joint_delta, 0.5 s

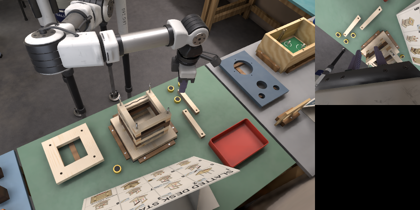R joints 45 105 -81 121 -72 89 19, 618 129 228, 0 1 -100, 85 -52 0, 38. Torso joints 661. Base. Camera 980 -242 841, -45 34 -83, 53 84 6

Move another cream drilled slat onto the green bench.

R647443523463462562059500 B500500500
